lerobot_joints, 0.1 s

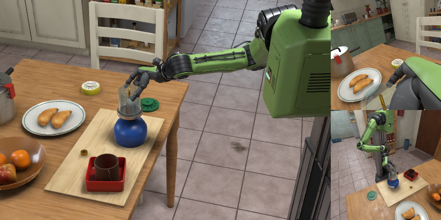R joints -13 48 118 -64 120, 490 -406 223, 67 18 -72, 26 -97 0, 51, tips 15 1 125, 15 90 126, 6 45 63, -11 43 56. Torso joints 788. Base. Camera 483 984 1086, -7 -82 -56, -100 8 1
{"j1.pos": -13.1, "j2.pos": 47.8, "j3.pos": 117.9, "j4.pos": -64.3, "j5.pos": 119.6, "grip.pos": 53, "thumb_x.pos": 15.4, "thumb_y.pos": 1.2, "thumb_z.pos": 125.0, "index_x.pos": 14.5, "index_y.pos": 90.2, "index_z.pos": 126.0, "middle_x.pos": 6.4, "middle_y.pos": 44.6, "middle_z.pos": 62.9, "ring_x.pos": -10.7, "ring_y.pos": 43.3, "ring_z.pos": 56.0, "t1.pos": 788.5, "forward.pos": 0.0, "left.pos": 0.0, "turn_left.pos": 0.0}

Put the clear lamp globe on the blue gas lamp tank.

{"j1.pos": -13.3, "j2.pos": 47.8, "j3.pos": 117.8, "j4.pos": -63.9, "j5.pos": 119.6, "grip.pos": 37, "thumb_x.pos": 16.5, "thumb_y.pos": 13.2, "thumb_z.pos": 125.9, "index_x.pos": 15.3, "index_y.pos": 78.5, "index_z.pos": 126.4, "middle_x.pos": 6.4, "middle_y.pos": 44.6, "middle_z.pos": 62.8, "ring_x.pos": -10.8, "ring_y.pos": 43.3, "ring_z.pos": 56.1, "t1.pos": 788.5, "forward.pos": 0.2, "left.pos": 0.0, "turn_left.pos": 0.0}
